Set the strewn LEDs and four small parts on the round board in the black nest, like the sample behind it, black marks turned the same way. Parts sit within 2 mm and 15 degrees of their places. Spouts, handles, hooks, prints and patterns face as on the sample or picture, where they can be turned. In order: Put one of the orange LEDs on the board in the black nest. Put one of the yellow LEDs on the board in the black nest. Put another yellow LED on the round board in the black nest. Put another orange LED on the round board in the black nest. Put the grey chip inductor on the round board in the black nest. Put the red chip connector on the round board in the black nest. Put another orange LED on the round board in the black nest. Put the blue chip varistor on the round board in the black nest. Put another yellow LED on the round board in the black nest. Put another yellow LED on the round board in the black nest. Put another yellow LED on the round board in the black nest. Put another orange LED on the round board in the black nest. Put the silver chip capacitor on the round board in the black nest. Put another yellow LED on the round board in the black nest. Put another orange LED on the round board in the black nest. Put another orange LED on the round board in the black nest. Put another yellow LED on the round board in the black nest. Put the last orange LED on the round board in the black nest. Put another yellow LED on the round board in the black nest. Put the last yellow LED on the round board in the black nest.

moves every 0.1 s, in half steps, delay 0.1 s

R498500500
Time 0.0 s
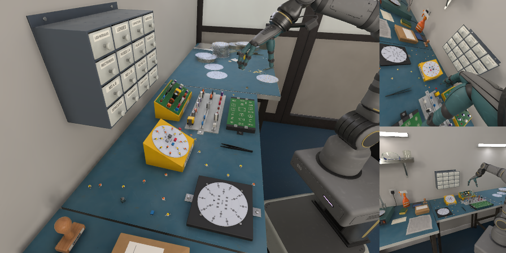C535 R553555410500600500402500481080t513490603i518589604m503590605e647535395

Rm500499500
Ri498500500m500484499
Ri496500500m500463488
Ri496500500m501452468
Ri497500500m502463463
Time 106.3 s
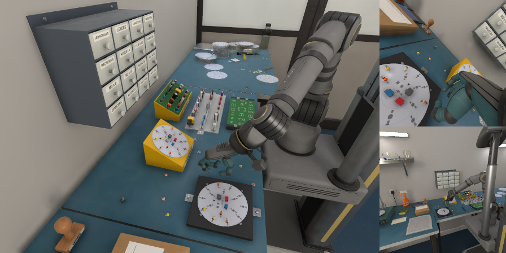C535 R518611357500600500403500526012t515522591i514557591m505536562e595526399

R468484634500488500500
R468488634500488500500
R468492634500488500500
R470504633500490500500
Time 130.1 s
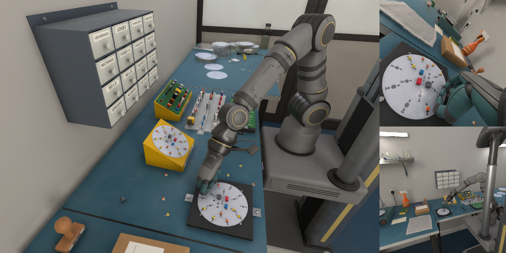C535 R514619343500600500433500425000t515528591i517544592m505536559e582529402

Rt500497500i500503500
Rt500493500i499510500m500500502
Rt499493500i498512500
Rt499496500m500500503
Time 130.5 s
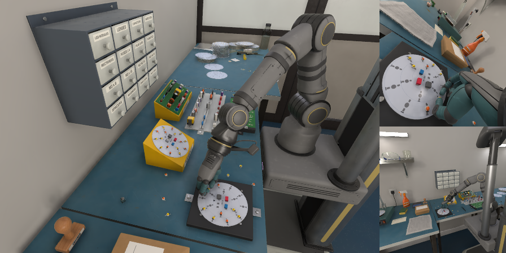C535 R514619343500600500433500425007t515523591i516550592m505536560e582529402

Rt499500500
Rt500501500
R498496501
R500488503
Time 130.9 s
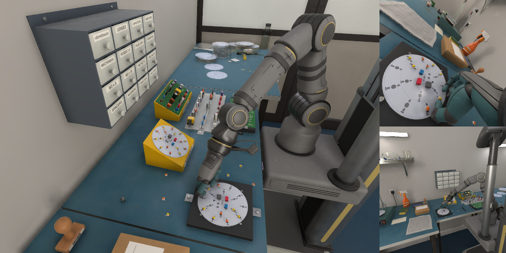C535 R514619343500600500433500425012t514522591i515557592m505536562e582529402

R497480502500504500500
R492476506500508500500
R481478512500518500500
R470482517500526500500
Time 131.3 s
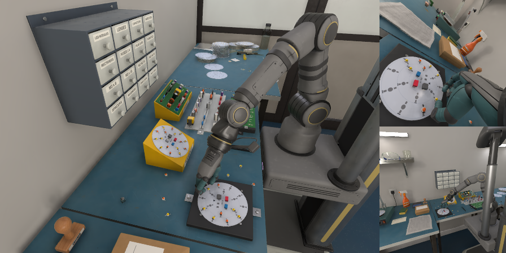C535 R513616343500600500431500428012t514522591i515557592m505536562e584528401

R461488524500536500500
R455490527500542500500
R449492529500546500500
R447492530500548500500
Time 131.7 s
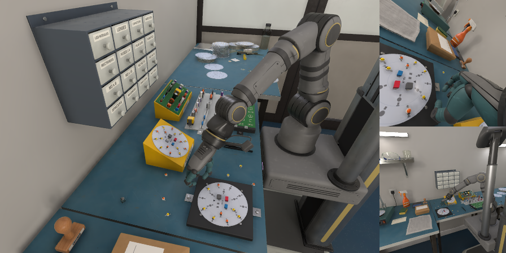C535 R506614347500600500416500445012t514522591i515557592m505536562e584529399

R447494530500550500500
R448496531500550500500
R448500531500550503500
R447502530500550503500
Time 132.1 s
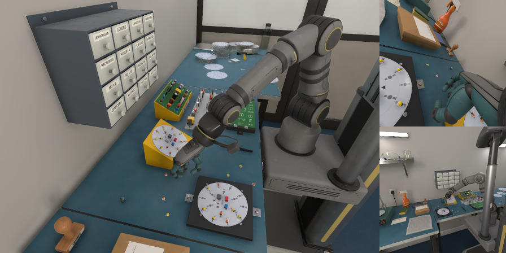C535 R497614352501600500404501471012t514522591i515557592m505536562e583530394

R447504530500550503500
R447506530500550500500
R450512530500544500500
R455518527500536500500
